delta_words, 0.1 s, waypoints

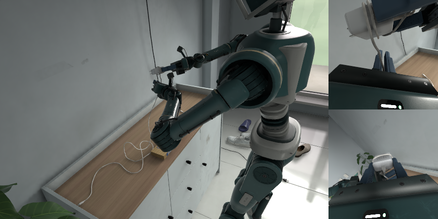R -45 417 1112, -91 2 -41, -36 41 84, 50. L -79 488 1124, -42 -1 91, 79 48 38, 8. Base. Camera 809, -4 50 86, 100 8 0

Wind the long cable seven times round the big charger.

R right 0 tipnear 48 ccw 3 tipright 22 close 10 L right 1 tipaway 0 open 2 B500500500
